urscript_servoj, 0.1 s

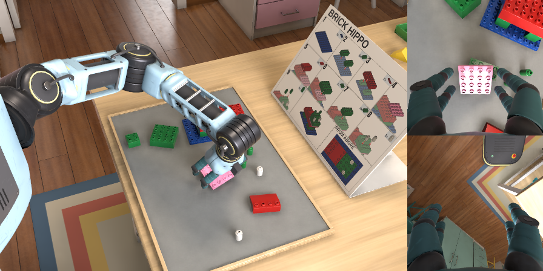R joints -14 132 28 98 132 -92 -66, 412 -323 347, 0 0 -100, 0 100 0, 112, tips 19 -66 131, 19 66 131, -19 66 131, -19 -66 131. L joints 34 68 -43 104 -118 113 82, 359 436 48, -30 33 -90, 58 81 10, 74, tips 19 45 131, 19 -45 131, -19 -45 131, -19 45 131. Torso joints 581. Base. Camera 584 -304 913, -23 68 -70, 94 33 0
servoj([-0.2411, 2.3092, 0.4878, 1.7085, 2.3032, -1.6120, -1.1446]) # right
rq_move(0) # right
set_thumb([0.019, -0.066, 0.131]) # right
set_index([0.019, 0.066, 0.131]) # right
set_middle([-0.019, 0.066, 0.131]) # right
set_ring([-0.019, -0.066, 0.131]) # right
servoj([0.5914, 1.1864, -0.7478, 1.8102, -2.0626, 1.9730, 1.4298]) # left
rq_move(87) # left
set_thumb([0.019, 0.045, 0.131]) # left
set_index([0.019, -0.045, 0.131]) # left
set_middle([-0.019, -0.045, 0.131]) # left
set_ring([-0.019, 0.045, 0.131]) # left
set_torso([0.581])
set_base([0.000, 0.000, 0.0000])

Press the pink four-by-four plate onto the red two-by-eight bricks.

servoj([0.5688, 1.1993, -0.7517, 1.8087, -2.0659, 1.9408, 1.4279]) # left
rq_move(86) # left
set_thumb([0.019, 0.046, 0.131]) # left
set_ring([-0.019, 0.046, 0.131]) # left
